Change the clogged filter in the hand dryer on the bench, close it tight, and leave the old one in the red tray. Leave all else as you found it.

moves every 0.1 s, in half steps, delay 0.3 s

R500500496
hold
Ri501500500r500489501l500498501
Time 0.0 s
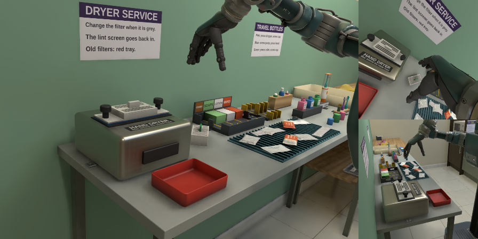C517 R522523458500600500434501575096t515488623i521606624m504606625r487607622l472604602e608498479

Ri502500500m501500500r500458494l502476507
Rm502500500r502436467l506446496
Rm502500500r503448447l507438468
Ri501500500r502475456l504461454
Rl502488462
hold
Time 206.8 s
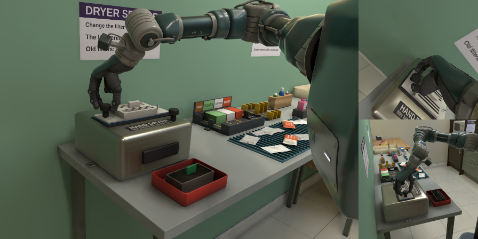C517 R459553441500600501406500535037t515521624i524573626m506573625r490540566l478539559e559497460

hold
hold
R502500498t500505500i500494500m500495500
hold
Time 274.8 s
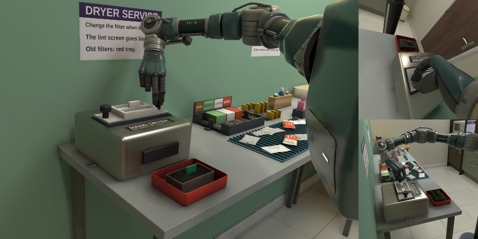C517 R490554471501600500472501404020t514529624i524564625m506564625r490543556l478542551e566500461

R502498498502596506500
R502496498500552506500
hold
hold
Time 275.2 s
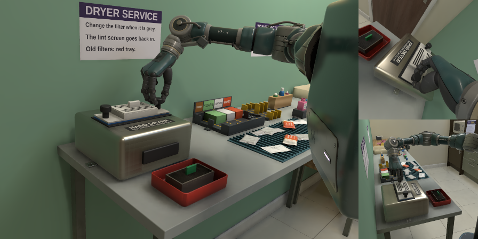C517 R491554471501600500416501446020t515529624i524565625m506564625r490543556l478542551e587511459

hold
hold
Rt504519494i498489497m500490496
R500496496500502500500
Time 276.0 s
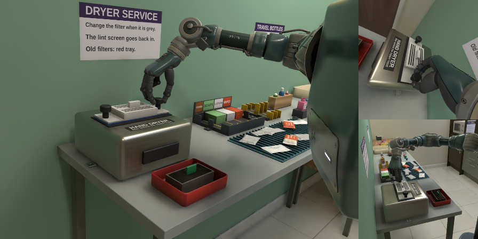C517 R491554471500600500409500459020t516529624i524565625m507563625r490543556l478542551e588512459

R500496496500496500500t500499500i500501500m500501500
Ri501502500m500502500
Rt500499500i500502500m500503500
R502498498500494500500t500499500i500503500m500503500
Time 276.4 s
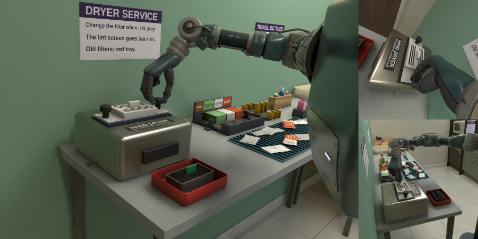C517 R490554471500600500410500456023t516526625i524565625m507564625r490543556l478542551e588511459

R502500498500456500500t500496499i500506500m500506500r500499501l500499501
R502500496500412498500t499494499m500507500r500499502
R500500496498386498500t499495499i500504500r500498506l500499504
R500498496496380498500t499498500r500499504l501499504
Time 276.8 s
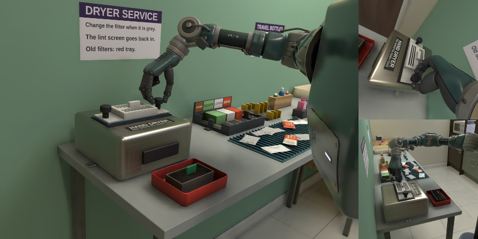C517 R490554471500600500420500440031t516524625i524570625m506569625r490543556l478541551e585510459

R502498496496378498500r500498507l501499506e376454498
R504498494498376498500r500499505
R504498494498376498500l500499504
R506500496498376498500r500500502l500500502
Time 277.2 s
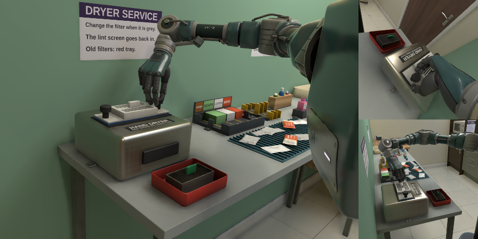C517 R490554471500600500480500402037t515520624i524573625m506573625r490541561l478540555e564501461

R506498498498378498500e425480481
R506498498500378498500e443464480
R504498498500378498500e461458481
R506498498500376498500
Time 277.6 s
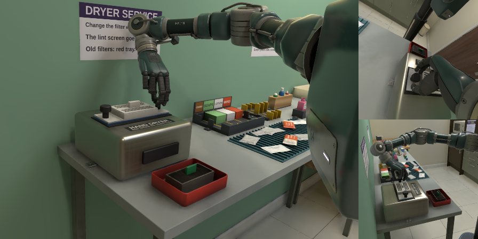C517 R490554470499600499561500420037t515520624i524573625m506573625r490540566l478539559e546496458

R506498498500376498500
R504498500498378500500e524486504
R502498500498380500500
R504498500500380500500
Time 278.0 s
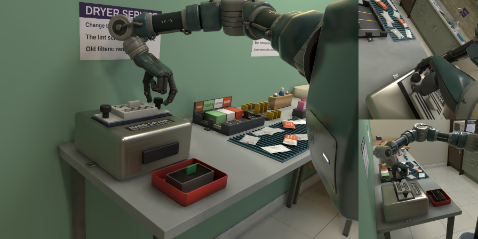C517 R491554470500600500600500504037t515520624i524573625m506573625r490540566l478539559e543490456

R502500498500378500500
R502500498500378500500e586546520
R500498498500378500500e601572519
R502498500500380500500
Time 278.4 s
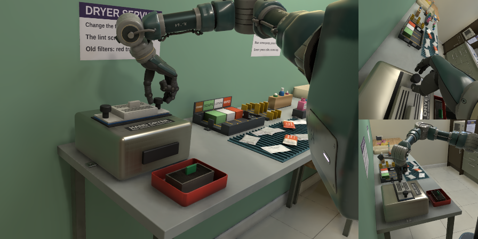C517 R491554471500600500563500578037t515520624i524573625m506573625r490540566l478539559e554490459

R502498500500380498500
R500498498500378498500
R500500498500378500500
R498500498500380500500
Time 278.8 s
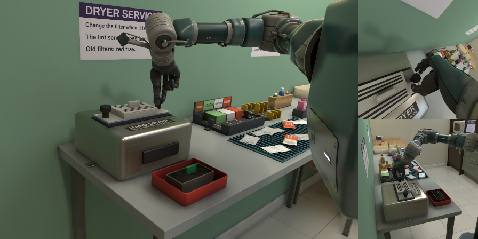C517 R491554471500600499494501600037t515520624i524573625m506573625r490540566l478539559e575504461

R500500498500386500500e571524479
R498498498498394500500
R500498498498418500500
R498496500498456502500
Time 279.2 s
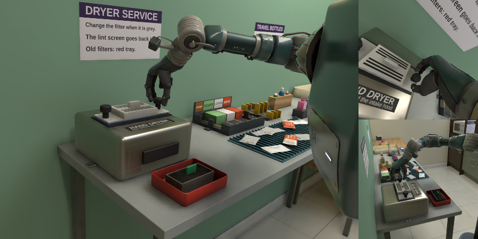C517 R491554471501600501416500555037t515520624i524573625m506573625r490540566l478539559e593514457

hold
hold
hold
R502500498500500500500
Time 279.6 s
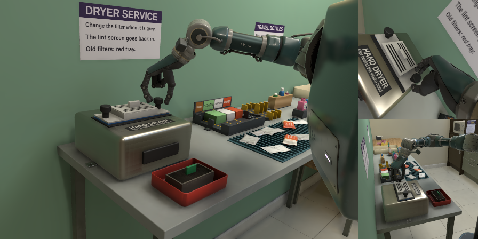C517 R491554471500600500404500529037t515520624i524573625m506573625r490540566l478539559e596514456

Rt500502500i500498500m500498500
Rt500505500i500495500m500495500
Rt500505500
Rt500505500i500495500m500495500
Rt500504500i500495500m500495500
Rt500499500i500495500m500495500
Rt500499500i500495500m500495500
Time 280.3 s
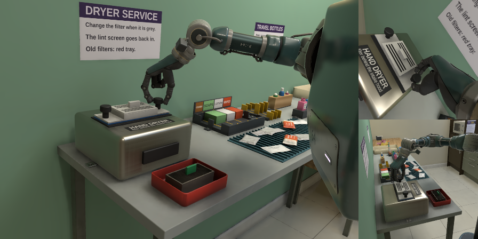C517 R491554471500600500404500529029t515525624i524568625m506568625r490540566l478539559e596514456

Ri500499500m500495500
Rt500506499i499497499m500498499
R502498496t502520495i498491497m499493497r500500498l501500498
Rt503532489i497485495m499488494r500500497
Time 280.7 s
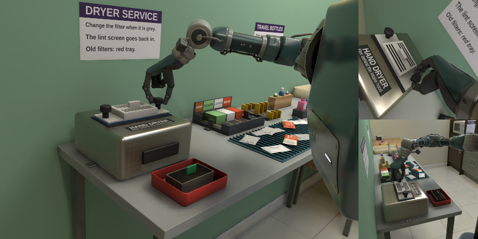C517 R490554471500600500404500529024t515524625i524564626m506563625r490540566l478539559e596514456

Rt504535486i497483493m499485492l501500497
R502498498500504500500t504534486i497481493m499484492r500500497
R502498498500534500500i498481493r500500497l500500498
R502498498502570502500l500500498
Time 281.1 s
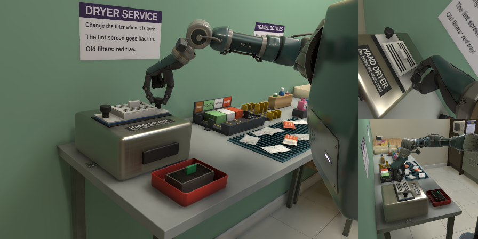C517 R491554471500600500404500529020t515528624i523563625m506562625r490540563l479540557e596514456

R502498498502596502500r500500497l500500498
R504498498502608502500t503530488i497483494m501486494l500501498
R502498498500616502500t503533486i496482493m501484493r500501497l500501498
R504498498500620502500l500501498
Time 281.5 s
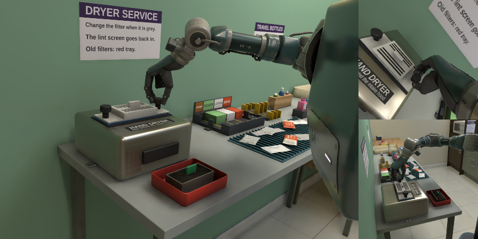C517 R491555471500600500423500564019t515528624i525562625m505562625r490540560l479540555e593512457

R504498498500624502500m499483492l500501498
R504498498502624500500t505533486r499501498e386458505
R504498496502622500500
R504498496502620500500e401464492
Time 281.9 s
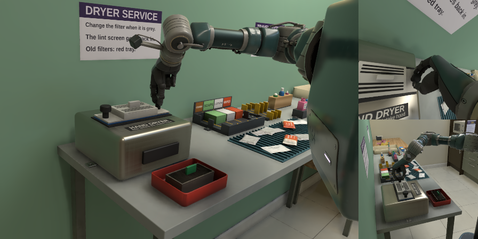C517 R491555471500600500506500600019t514528624i524563625m506562625r490541557l478541552e575506461

R504500496500620500500r500502499e411458486
R504498496500620500500e416442479
R504498496502622500500e426446477
R504498496502622500500e441466480
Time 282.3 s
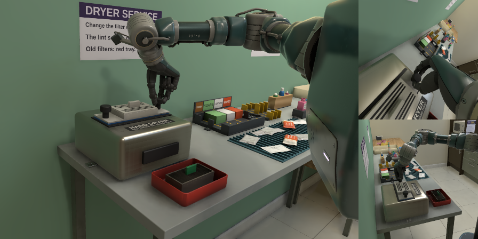C517 R491554470500600500571500570019t514528624i524563625m506562625r490542556l478541551e554498460

R502498496502622500500
R502498496500622502500e474504494
R502498496502622502500
R502498496502622502500
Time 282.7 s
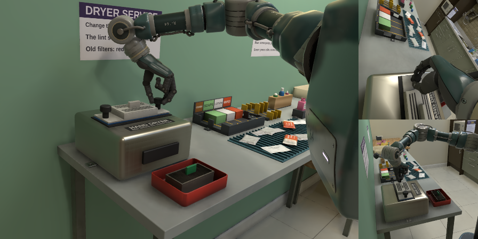C517 R491554470501600500600499493019t514528624i524563625m506562625r490543556l478541551e543491456

R500498496502622500500
R500498498502622502500
R500498498504622502500
R500498498504624502500
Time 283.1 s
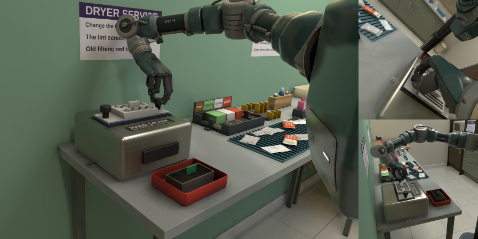C517 R490554470500600500560500420019t514528624i524563625m506562625r490543556l478541551e545494457

R500498498502624502500
R500498500504624502500
R500498500504624502500
R498498500506622504500t511532487m499481491
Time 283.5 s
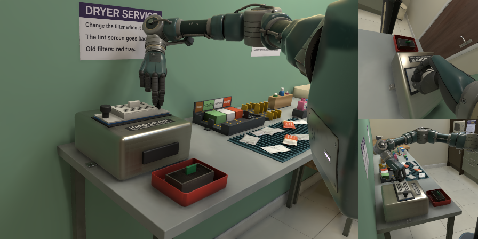C517 R491554471501600500479500402019t512529624i524562625m506563625r490543556l478541551e564499461

R498496502504610504500
R496496502504570504500t516532487
hold
Rt518533487
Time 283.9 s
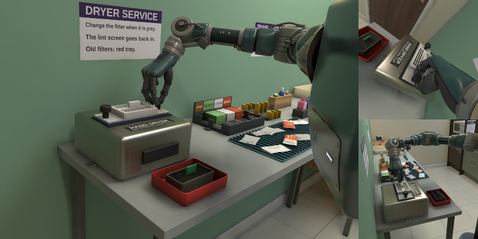C517 R491554470501600498411500454017t506530623i524560625m506563625r490543556l478541551e585510459

Rt519533486
Rt518532487
R498494504t510516496i498493497m499491496
Rt499500500i499500500m500499500
R498492502t500499500i500501500m500501500
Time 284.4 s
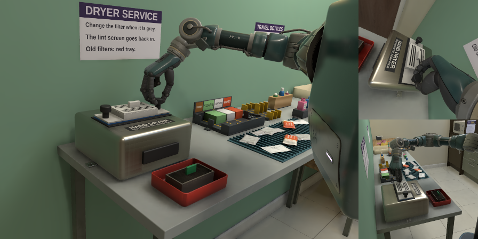C517 R491554470500600498409499458017t506529623i525559625m506563625r490543556l478541551e588512459

Rt500498500i500501500m500502500
R500494500t500498500i500501500m500502500
R502494498t500497500i500502500m500504500
R502480498t504493501i499509500m500508500r500499502l500499503
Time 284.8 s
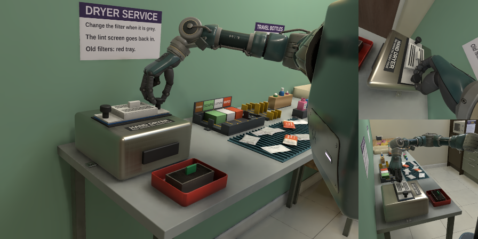C517 R490554471500600499409499459021t506527623i525563625m506564625r490543556l478541551e588512459

R502460498t506488501i499516499m500513500r500498506
R504436496t507485501i499519500m500517500r500499504l501497504
R508416495500496500500t505488500i499513500m500512500r500497504l501499504
R514406495500488500500t503493500r500498504l500500503
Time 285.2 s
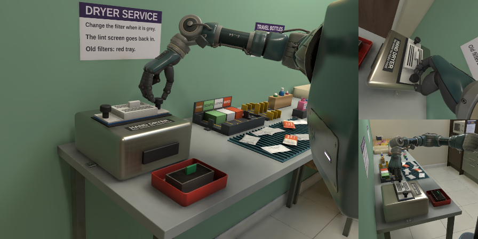C517 R490548471500600500409500459042t510518624i524575625m506575626r490541559l478540554e588512459

R518402495500482500500l500501503
R518414495502482498500t501499500l500500502
R516434495500486498500t501500500r500500502
R512460495500490498500
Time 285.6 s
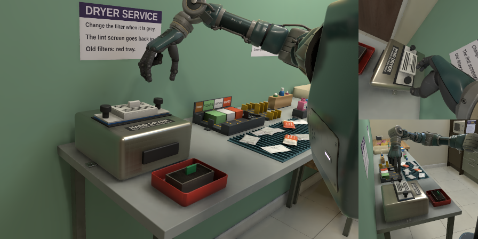C517 R492532471499600500412499452060t514509624i524584625m506584625r490539563l478540557e585509460

Rr500501501l501500501
Rr500501501
hold
hold
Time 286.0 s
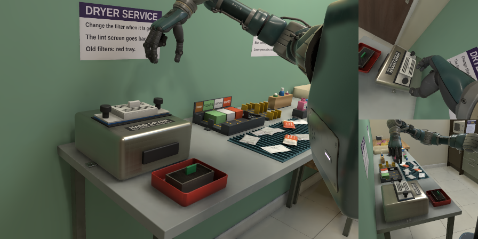C517 R495523470500600500416500446060t515509624i524584625m506585625r490539565l478539559e583507460

hold
hold
hold
R502500498
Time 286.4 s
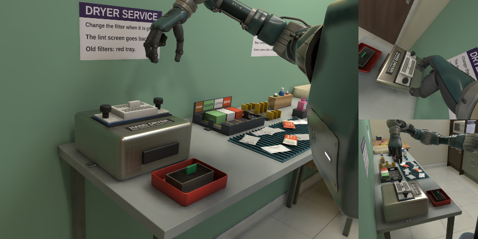C517 R495523470500600500416500446060t515509624i524584625m506585625r490540566l479539559e582507460

hold
hold
hold
hold
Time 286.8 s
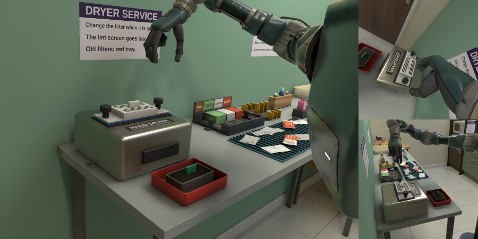C517 R495523470500600500416500446060t515509624i524584625m506585625r490540566l479539559e582507460

done
